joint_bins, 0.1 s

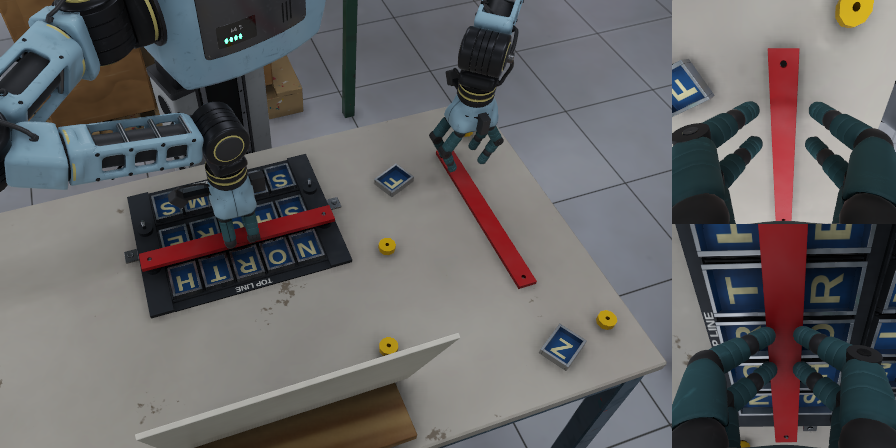R joints 98 61 -116 142 -103 75 101, 298 -177 44, 0 0 -100, -95 32 0, 14, tips 19 -15 128, 19 16 129, -19 16 129, -19 -14 129. L joints 100 62 -114 121 87 -75 -50, 399 231 57, 0 0 -100, 32 95 0, 42, tips 19 29 131, 19 -29 131, -19 -29 131, -19 29 131. Torso joints 703. Base. Camera 929 -454 900, -50 38 -78, 60 80 0

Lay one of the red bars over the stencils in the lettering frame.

127 127 127 127 126 127 129 0 128 128 128 128 128 128 128 128 128 128 128 128 128 128 128 128 128 128 128 96 128 128 128 128 128 128 128 128 128 128 128 128 128 128 128 128
